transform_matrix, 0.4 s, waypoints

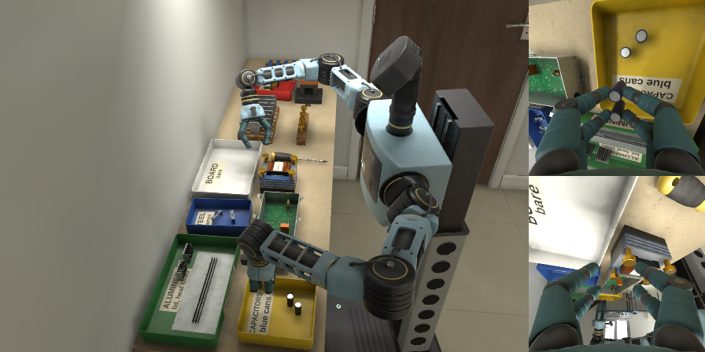R 432 -314 142, -11 56 -82, -98 -19 0, 46, tips 18 -31 131, 19 31 131, -19 31 131, -19 -31 131. L 428 245 101, -5 -24 -97, 19 95 -24, 12, tips 19 14 130, 19 -15 130, -19 -14 130, -19 14 130. Base. Camera 413 996 1069, 0 -77 -64, -100 4 -5
right matrix: 0.162 -0.981 -0.108 0.432 -0.803 -0.195 0.563 -0.314 -0.574 -0.004 -0.819 0.142; gripper: 0.046; thumb: 0.018 -0.031 0.131; index: 0.019 0.031 0.131; middle: -0.019 0.031 0.131; ring: -0.019 -0.031 0.131
left matrix: -0.981 0.188 -0.046 0.428 0.194 0.952 -0.238 0.245 -0.001 -0.242 -0.970 0.101; gripper: 0.012; thumb: 0.019 0.014 0.130; index: 0.019 -0.015 0.130; middle: -0.019 -0.014 0.130; ring: -0.019 0.014 0.130
base: 0.000 0.000 0.000

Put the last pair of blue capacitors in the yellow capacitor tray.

right matrix: 0.162 -0.981 -0.108 0.432 -0.803 -0.195 0.563 -0.314 -0.573 -0.004 -0.820 0.142; index: 0.019 0.031 0.132
left matrix: -0.983 0.180 -0.045 0.429 0.185 0.954 -0.237 0.245 0.000 -0.242 -0.970 0.071; gripper: 0.000; thumb: 0.019 0.000 0.124; index: 0.019 0.009 0.119; middle: -0.019 0.009 0.118; ring: -0.019 -0.009 0.119
